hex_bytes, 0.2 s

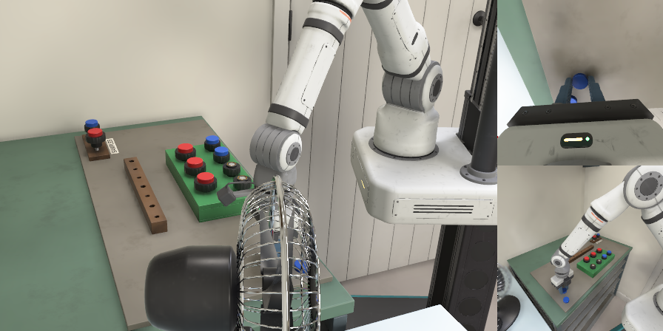R 47 630 878, -1 100 -1, -36 1 93, 31. Camera 658, 0 45 89, 100 -1 0

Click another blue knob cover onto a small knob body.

7F785373E800800800D52
